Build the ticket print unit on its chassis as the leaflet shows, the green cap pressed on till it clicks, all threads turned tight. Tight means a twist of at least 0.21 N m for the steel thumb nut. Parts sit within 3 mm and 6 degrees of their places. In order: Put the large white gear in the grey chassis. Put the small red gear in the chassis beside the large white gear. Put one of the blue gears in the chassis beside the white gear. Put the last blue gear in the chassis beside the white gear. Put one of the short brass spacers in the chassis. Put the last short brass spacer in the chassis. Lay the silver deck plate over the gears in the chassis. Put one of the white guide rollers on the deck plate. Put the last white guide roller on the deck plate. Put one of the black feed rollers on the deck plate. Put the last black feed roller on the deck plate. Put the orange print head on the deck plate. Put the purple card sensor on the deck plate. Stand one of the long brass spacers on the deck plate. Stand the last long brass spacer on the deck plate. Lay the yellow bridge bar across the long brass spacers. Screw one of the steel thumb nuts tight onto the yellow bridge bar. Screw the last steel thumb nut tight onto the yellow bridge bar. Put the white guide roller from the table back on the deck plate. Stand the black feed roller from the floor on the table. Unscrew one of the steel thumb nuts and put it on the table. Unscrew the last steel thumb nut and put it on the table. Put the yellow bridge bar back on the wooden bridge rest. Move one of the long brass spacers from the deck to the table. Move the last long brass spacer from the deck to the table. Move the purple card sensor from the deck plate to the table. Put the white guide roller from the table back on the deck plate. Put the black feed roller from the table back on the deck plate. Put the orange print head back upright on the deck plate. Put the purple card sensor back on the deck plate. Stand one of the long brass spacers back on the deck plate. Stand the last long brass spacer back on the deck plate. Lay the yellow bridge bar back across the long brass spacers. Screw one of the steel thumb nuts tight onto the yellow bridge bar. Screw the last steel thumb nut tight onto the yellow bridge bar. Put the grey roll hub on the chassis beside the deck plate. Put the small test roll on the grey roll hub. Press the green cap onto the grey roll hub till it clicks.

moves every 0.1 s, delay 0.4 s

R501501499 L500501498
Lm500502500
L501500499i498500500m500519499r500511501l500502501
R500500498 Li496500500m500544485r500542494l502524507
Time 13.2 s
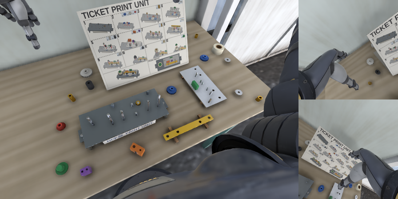C557 R510540362500600500458500591096t515488623i521606624m504606625r487607622l472604602e591531329 L419561346500600500542500409096t515512623i521394624m504394625r487393622l472396602e384546264 E475557

Li495500500m501554462r502563467l506554496
Lm502540457r503550448l507560468
Li498500500m502517470l505537455
Lm501504488l501510465
Lm500501494l500500486
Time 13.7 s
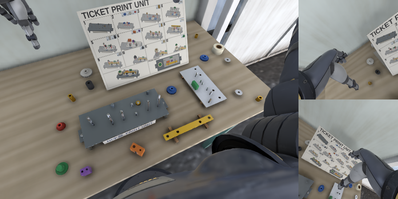C557 R510540362500600500458500591096t515488623i521606624m504606625r487607622l472604602e591531329 L419561346500600500542500409085t515512623i518395624m504429617r487424620l473412608e384546264 E475557

Lt500499500i500501500m500500495r500499495l500499494
L501498501t500491501i500509501
L502495504500501500500t500486501i500512501
L504502510500505500500t500486499i500515495
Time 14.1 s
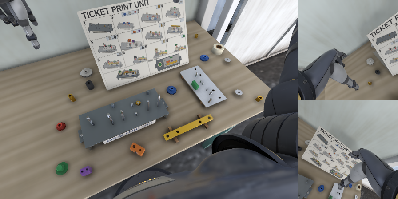C557 R510540362500600500458500591096t515488623i521606624m504606625r487607622l472604602e591531329 L419561346500600500542500409072t515512623i515395624m506456579r490461571l479462566e384546264 E475557

L505517515500511500500t500488493i500514489
L504527515500515500500t500487485i500514483
L502526513501517500500t501490485i501511488
L502522510501518500500t501489489i501510494
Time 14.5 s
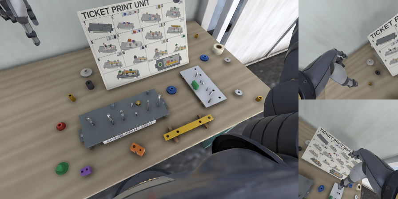C557 R510539362500600500458500591096t515488623i521606624m504606625r487607622l472604602e591531330 L420559347500600500541500409055t515501624i515406625m506456574r490460566l479461560e385545265 E475557

L503521509501518500500t500494497i500498500
L503521509501518500500t500492497i501504498m500500499r500500498l500500499
L503521509500518500500t500497499i500504499m500500501r499500500l501500500
L503521509500518500500t501498499i501505500m500500501r500500501
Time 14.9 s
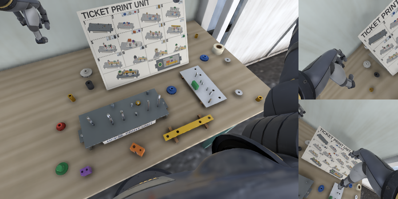C557 R510540362500600500458500591096t515488623i521606624m504606625r487607622l472604602e591531329 L421568353500600500523500403031t516486611i516423609m506456574r490460566l479461560e386551266 E475557

L503521509500518499500t500499500i500502501r500500501
L503521509501518499500t500499500
L503521508501519500500t500496499i501505498m500500499r500500499l500500499
L503521508501519500500t501489497i502512495m500500497r500500497l500500498
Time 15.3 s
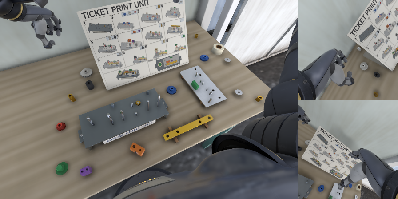C557 R510540362500600500458500591096t515488623i521606624m504606625r487607622l472604602e591531329 L422577358500600500496500400020t516477606i517428607m506456574r490460565l479461559e386556265 E475557

L503522508500518500500t500498500i500503500m500500499r500500499l500500499
L503522508500518500500t500503501i499495502m500500501r500500501l500500501
L503522507500518500500
L503522506501518500500t500503501
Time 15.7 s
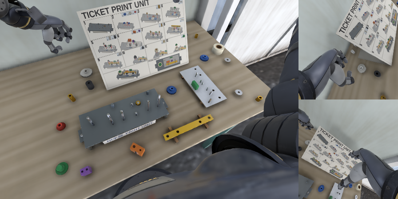C557 R510540362500600500458500591096t515488623i521606624m504606625r487607622l472604602e591531329 L423587363500600500465500406015t517474606i518433606m506456574r490460566l479461559e388561267 E475557

L502523505501518500500
L502529505500517501500
L502536506500515501500
L503542504500510500500e523508515
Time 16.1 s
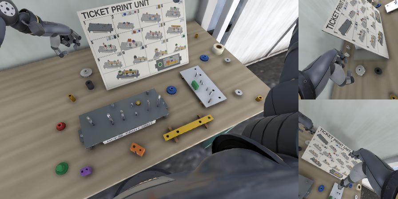C557 R510540362500600500458500591096t515488623i521606624m504606625r487607622l472604602e591531329 L424596367501600500442500419016t517475606i517431607m506457574r490460566l479461560e393565271 E475557

L502543502
L500536500
L500526498
L501515497
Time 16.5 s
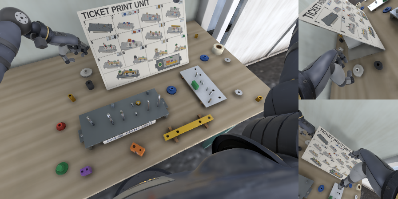C557 R510540362500600500458500591096t515488623i521606624m504606625r487607622l472604602e591531329 L425610370500600500424500434017t517475606i517431607m506457574r490460566l479461560e400569276 E475557

L501506497
hold
hold
hold
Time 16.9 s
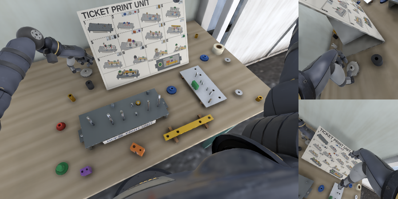C557 R510539362500600500458500591096t515488623i521606624m504606625r487607622l472604602e591531329 L425623371501600499423500436017t517475606i517431607m506457574r490460566l479461560e404574277 E475557

hold
L501499497
L501499496
hold
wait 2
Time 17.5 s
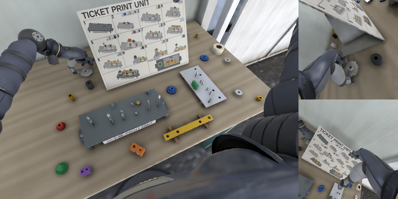C557 R510539362500600500458500591096t515488623i521606624m504606625r487607622l472604602e591531329 L425624371500600500423500436017t517475606i517431607m506457574r490460566l479461560e404575277 E475557

L501504498501503500500
L502509498501506501500
L502512497500505501500
L502511497500503500500
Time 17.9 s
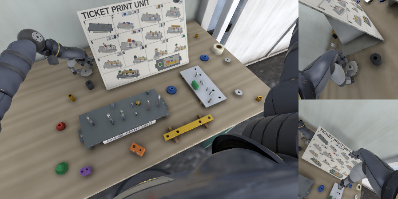C557 R510539362500600500458500591096t515488623i521606624m504606625r487607622l472604602e591531329 L425624370500600500424500436017t517475606i517431607m506457574r490460566l479461560e404575277 E475557

L501507497
hold
Li500500501
hold
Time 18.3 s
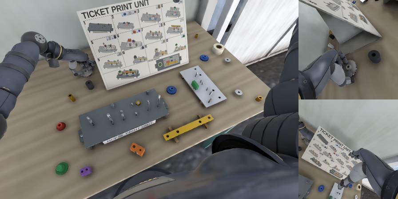C557 R510539362500600500458500591096t515488623i521606624m504606625r487607622l472604602e591531329 L425627370500600500420500440017t517475606i517431607m506457574r490460566l479461560e406576278 E475557

Lt500496500i500503501
Lt501495500i501504501
L500501497i501504501
Li500504500
Lt500503500i500505500
hold
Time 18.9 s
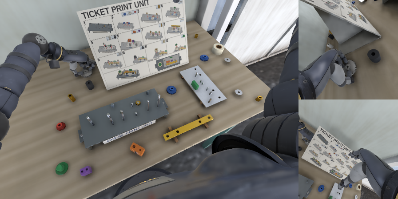C557 R510539362500600500458500591096t515488623i521606624m504606625r487607622l472604602e591531330 L425629371500600500419500441016t517475606i517432607m506457574r490460566l479461560e407576279 E475557

Li500504500
Li501504501
Li501504501
Li501504500
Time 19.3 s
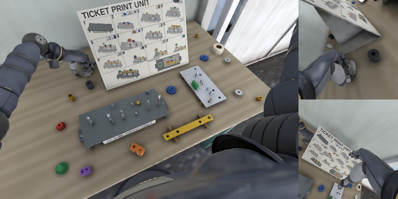C557 R510539362500600500458500591096t515488623i521606624m504606625r487607622l472604602e591531330 L425629371500600500419500441010t518471606i518437607m506457574r490460566l479461560e407576279 E475557

Li499500500
Lt500497499i500501499m500500499r500500499l500500499
Lt500494498i500503498m500500497r500500497l500500497
Lt500492498i501506498l501500497
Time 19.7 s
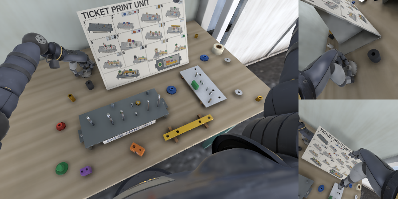C557 R510539362500600500458500591096t515488623i521606624m504606625r487607622l472604602e591531330 L425629371500600500419500441010t517474606i519442608m506457574r490460566l479461560e407576279 E475557

Lt500494498m500500497r500500497
Lt500496498i501507497m500500497r500500497l501499498
Lm500500497l501500498
Lm500500497r500500497l500500498
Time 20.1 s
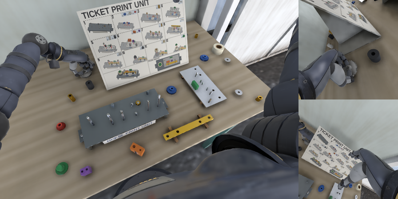C557 R510539362500600500458500591096t515488623i521606624m504606625r487607622l472604602e591531330 L425629371500600500419500441008t517472606i519442607m506456573r490460565l479461558e407576279 E475557

Lt499497497m500500497r500500497l500500498
hold
L500500497m500500497r500499498l500499498
L500492497
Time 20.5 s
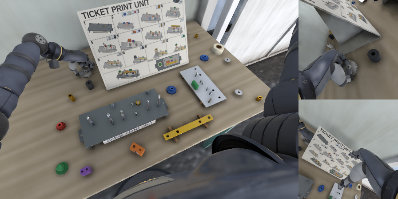C557 R510539362500600500458500591096t515488623i521606624m504606625r487607622l472604602e591531330 L425628371500600500419500441006t518470607i518441608m506456570r490460562l479460556e407576279 E475557

L500482495
L500471486500499500500m500499498r499499499l500499499
L500467473500498500500
L501474460500497500500e464500469
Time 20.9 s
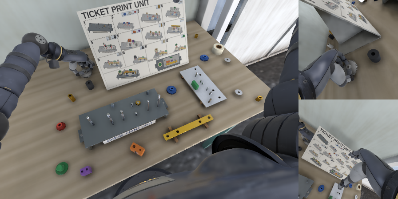C557 R510539362500600500458500591096t515488623i521606624m504606625r487607622l472604602e591531330 L425628371500600500419500441006t518470607i518441608m506456566r490460559l479460553e407576279 E475557

L503483450500496500500r500499499e463504462
L510488447500495500500
L519488450499494499500
L527488454499494499500
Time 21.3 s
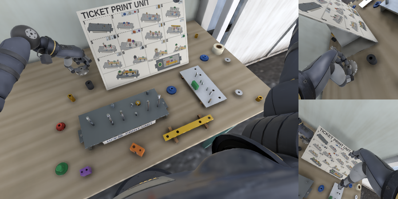C557 R510540362500600500458500591096t515488623i521606624m504606625r487607622l472604602e591531329 L425618365500600500420500440007t518470606i518441608m506455563r490459557l478459552e399575273 E475557

L533487458499495499500
L538487463499495500500
L540486467499494500500
L543486471500494500500
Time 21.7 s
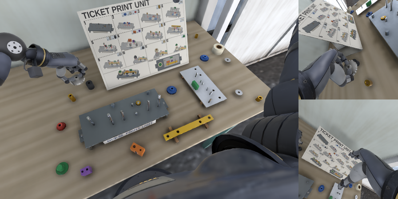C557 R510540362500600500458500591096t515488623i521606624m504606625r487607622l472604602e591531330 L428612347499600501424500435007t518470606i518441608m506455563r490458556l478459551e384577256 E475557

L546487473500494499500
L548487476500495499500
L548487478499495500500t498498498i502508495r500499499e516497526
L549488481499495500500e521496531
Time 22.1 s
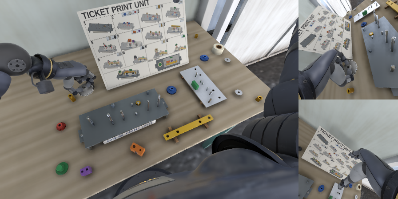C557 R510540362500600500458500591096t515488623i521606624m504606625r487607622l472604602e591531330 L444606329499600500430500428007t518470606i518441608m506455563r490458556l478459551e381577250 E475557

L550491483499495500500
L548502484500496499500
L542514485500497499500
L528528489
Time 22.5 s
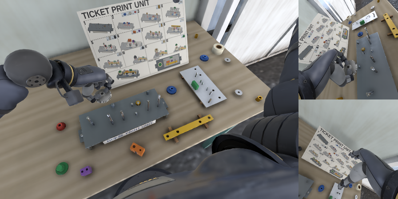C557 R510540362500600500458500591096t515488623i521606624m504606625r487607622l472604602e591531330 L464600319500600501436500423007t518470606i518441608m506455563r490458556l478459551e385577258 E475557

L515536494
L506533497500500500500
L502523498
L500512499
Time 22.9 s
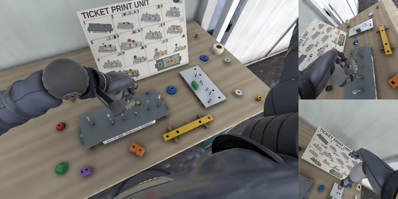C557 R510540362500600500458500591096t515488623i521606624m504606625r487607622l472604602e591531329 L482599313500600500441500419007t517470606i519441608m506455563r490457556l478459551e397579269 E475557

hold
hold
hold
hold
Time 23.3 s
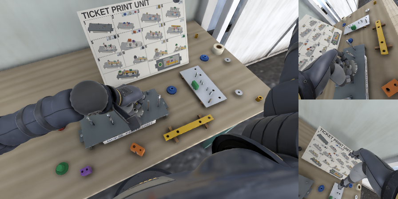C557 R510540362500600500458500591096t515488623i521606624m504606625r487607622l472604602e591531329 L488612311500600500442500419007t517470606i519441608m506455563r490457556l478459551e400586268 E475557

L501501499
hold
L501501499
hold
L500501499
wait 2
L501501500502501501500
L502502501504503501500
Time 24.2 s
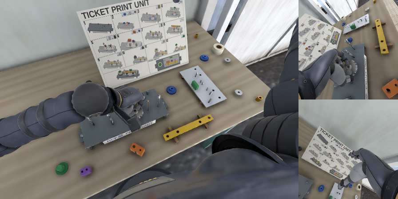C557 R510540362500600500458500591096t515488623i521606624m504606625r487607622l472604602e591531329 L488614311500600500442500419007t517470606i519441608m506455563r490457556l478459551e399587267 E475557

L502503500504503501500
L501505500503502501500
L501505499
L501506499501501500500
L500507499
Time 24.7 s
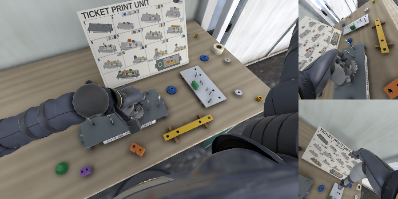C557 R510540362500600500458500591096t515488623i521606624m504606625r487607622l472604602e591531329 L488614312500600503440502420007t517470606i519441608m506455563r490457556l478459551e399587267 E475557

L500508499
L500508499
L501508499
L501506499
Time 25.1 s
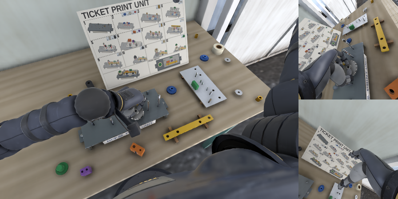C557 R510540362500600500458500591096t515488623i521606624m504606625r487607622l472604602e591531329 L488616312499600505438504422007t517470606i519441608m506455563r490457556l478459551e399588266 E475557

hold
hold
L500500498t499498499i501506496
Lt500499500i500502499
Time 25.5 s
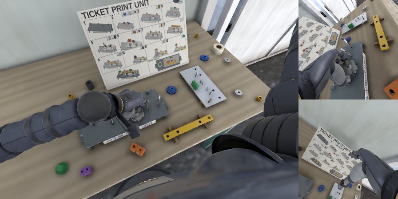C557 R510540362500600500458500591096t515488623i521606624m504606625r487607622l472604602e591531329 L488619312499600506438504422007t517470606i519441608m506455563r490457556l478459551e399590265 E475557

L500500499t500501500i500499500
Lt500503500i500498500
L501500499t500504501i500497500
Lt500503500
Lt500500499i499496500m500501503r500501502l500501502
Lt500497499m500501505r500500503
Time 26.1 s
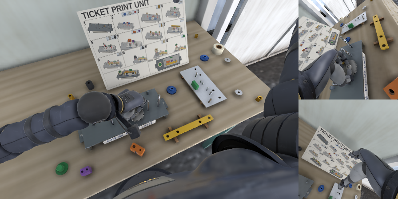C557 R510540362500600500458500591096t515488623i521606624m504606625r487607622l472604602e591531329 L488619312499600506438504422008t517471607i519440608m506455563r490457556l478459551e399590265 E475557

L500499499m500501507r500501503l501502505
L500490499m500500506r500502506l500501504
L500479499m500500505l500500502e498486508
L499464498m500500503r500501505l500500502e497477513
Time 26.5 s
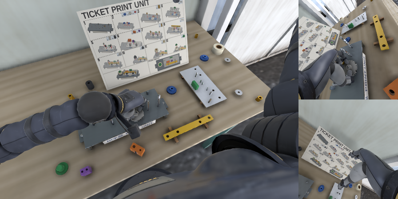C557 R510540362500600500458500591096t515488623i521606624m504606625r487607622l472604602e591531329 L488619312499600506438504422013t517474606i518436608m506456564r490458557l478459552e399590265 E475557

L495454498m500500502r500500502
L482456496m500500502r500500502
L466466495499501500500l501500502
L453485493499503500500
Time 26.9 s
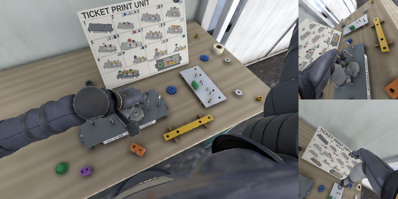C557 R510540362500600500458500591096t515488623i521606624m504606625r487607622l472604602e591531329 L488615312499600506438504422011t517471606i518435608m506457571r490460563l478460556e399587266 E475557

L446501492499503500500
L445511491498503500500
L446513492498503500500
L446515493498503500500
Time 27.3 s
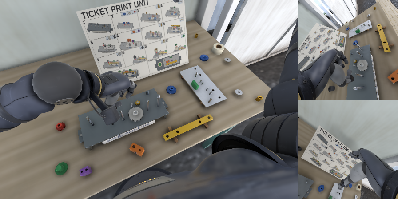C557 R510539362500600500458500591096t515488623i521606624m504606625r487607622l472604602e590531329 L480597311499600505438504422010t517471606i518435608m506457574r490460565l478461558e392576267 E475557

L446515493499503500500
L446515492499503500500
L446516492498503500500
L450521493
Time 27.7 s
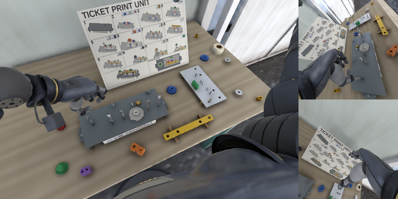C557 R510539362500600500458500591096t515488623i521606624m504606625r487607622l472604602e591531330 L457599308500600503434502425010t517471606i518435608m506457574r490460566l479461559e378575246 E475557

L455526494499502500500
L466532494
L477535496
L488532497500501501500e502506498
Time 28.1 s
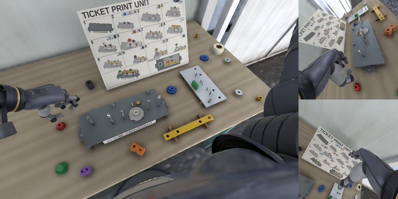C557 R510539362500600500458500591096t515488623i521606624m504606625r487607622l472604602e591531330 L431606305500600501431501428010t517471606i518435608m506457574r490460566l479461559e370572224 E475557

L496524498
L500512499
hold
hold
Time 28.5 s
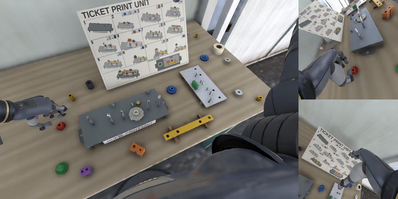C557 R510539362500600500458500591096t515488623i521606624m504606625r487607622l472604602e591531330 L418620303501600500429501429010t517471606i518435608m506457574r490460566l479461559e369573213 E475557

L501500499
L501501499500499500500
L501503499500497500500
L501504499500495500500
L501505499500492500500
L501506498500490500500
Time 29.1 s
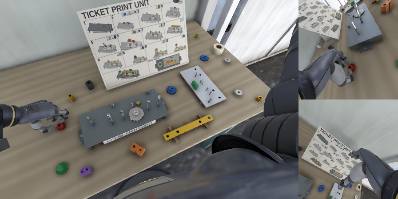C557 R510540362500600500458500591096t515488623i521606624m504606625r487607622l472604602e591531329 L417624303500600500429500430010t517471606i518435608m506457574r490460566l479461559e370574212 E475557

L501508498500492500500
L500510498500496500500
L500507499
hold
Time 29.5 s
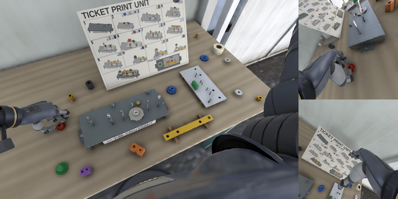C557 R510540362500600500458500591096t515488623i521606624m504606625r487607622l472604602e591531329 L417625303500600500433500426010t517471606i518435608m506457574r490460566l479461559e370574211 E475557

hold
Li499499500
hold
Lt500495500i500504500
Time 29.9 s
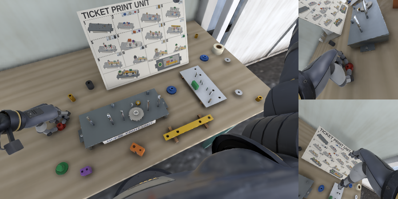C557 R510540362500600500458500591096t515488623i521606624m504606625r487607622l472604602e591531330 L417629303500600500440500420010t517471606i518435608m506457574r490460566l479461559e370575210 E475557

hold
Li500504501
Lt500502500i500500501
Lt500499499i500502499m500500499r500500499
Lt501496497i501505497m500500497r500500497l500500497
Lt501493497i501506497
Li501505498m500500497r500500497
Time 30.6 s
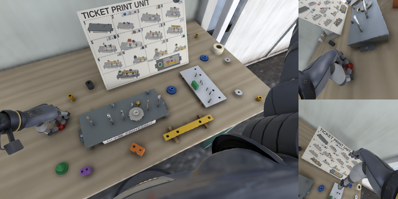C557 R510540362500600500458500591096t515488623i521606624m504606625r487607622l472604602e591531330 L417629303500600500440500420006t517468607i518438607m506457574r490460566l479461559e370575210 E475557

L501501499t500494498i501506498m500500497r500500497l501499498
Lm500500497l501499498
Lt500494498i501507498m500500497r500500497l501499498
Lm500500497l500500498
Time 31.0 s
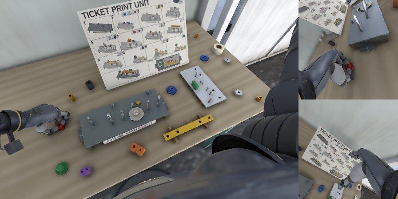C557 R510540362500600500458500591096t515488623i521606624m504606625r487607622l472604602e591531329 L417629303500600500440500420005t518468606i518439607m506457572r490460563l479461557e370575210 E475557

Li501507497m500500497r500499497l500500498
L501497499
L501488499m500500497l500499498
L503475500
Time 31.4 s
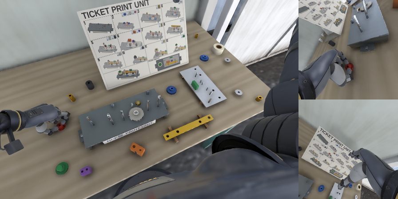C557 R510540362500600500458500591096t515488623i521606624m504606625r487607622l472604602e591531330 L417629303500600500440500420005t518468606i518439607m507457569r490460561l479460555e370575210 E475557

L508463502501499500500m500499498r499499499
L518459504500497500500
L530462507500496500500
L540470509500495500500m500499500r500498499
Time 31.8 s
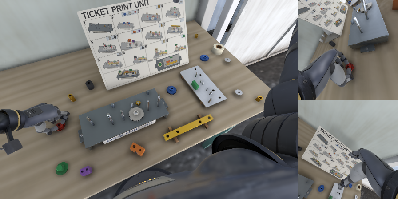C557 R510540362500600500458500591096t515488623i521606624m504606625r487607622l472604602e591531329 L417627303500600500440500420005t518468606i518439608m507457565r491459558l479459552e370574210 E475557

L546480511500494500500
L549487512500493500500
L551490512500493500500e518508555
L551490512500494500500
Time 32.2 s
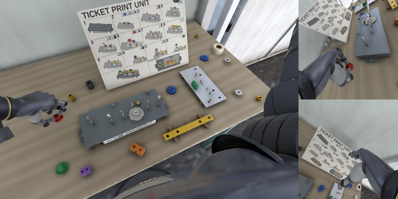C557 R510539362500600500458500591096t515488623i521606624m504606625r487607622l472604602e591531330 L424610305500600500443500418005t518468606i518439608m507456563r490459557l478459551e369572217 E475557

L551491512500494500500
L551492512500493500500
L551493513500493500500
L550498512501494500500
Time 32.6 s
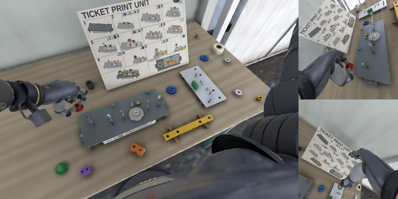C557 R510540362500600500458500591096t515488623i521606624m504606625r487607622l472604602e591531329 L445603310500600500451500413006t518468606i518439608m507455563r490457556l478459551e374576237 E475557

L547507511501496500500
L539518508500497500500
L526529505
L514531502
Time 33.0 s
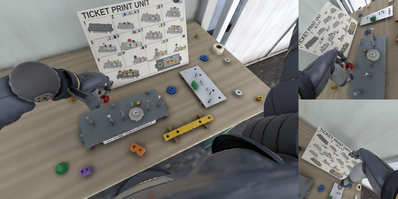C557 R510540362500600500458500591096t515488623i521606624m504606625r487607622l472604602e591531329 L466600316500600500460500408006t518468606i518439608m507455563r490457556l478459551e387578260 E475557

L505526500e501512494
L501516499e498506495
L500508499e498502497
hold
